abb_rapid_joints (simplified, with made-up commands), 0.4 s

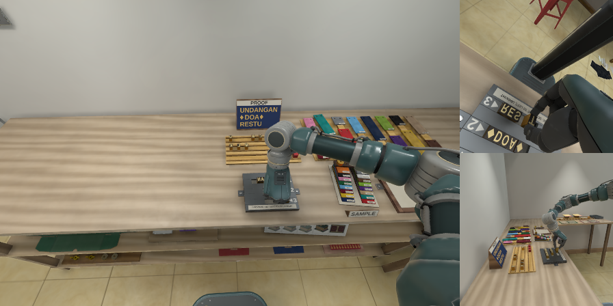R joints 68 47 -89 101 94 -93 -124, 415 -175 62, 17 -2 -98, -98 4 -17, 6, tips 16 31 124, 16 59 125, 7 45 63, -10 43 56, -22 42 51. Torso joints 737. Base. Camera 129 -7 652, 62 -3 -78, -5 -100 0
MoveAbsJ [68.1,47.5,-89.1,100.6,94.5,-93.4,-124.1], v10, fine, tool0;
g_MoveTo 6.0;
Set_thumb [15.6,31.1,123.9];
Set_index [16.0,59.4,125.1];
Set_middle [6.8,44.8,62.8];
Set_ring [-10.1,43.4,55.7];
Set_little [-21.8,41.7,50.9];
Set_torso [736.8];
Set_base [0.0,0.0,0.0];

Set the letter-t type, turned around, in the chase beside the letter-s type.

MoveAbsJ [67.7,47.3,-89.5,100.8,93.8,-93.5,-125.4], v10, fine, tool0;
g_MoveTo 0.0;
Set_thumb [17.0,42.2,120.8];
Set_index [17.6,49.8,122.1];
Set_middle [6.8,44.3,63.0];
Set_ring [-10.4,42.8,55.8];
Set_little [-21.4,41.8,51.1];
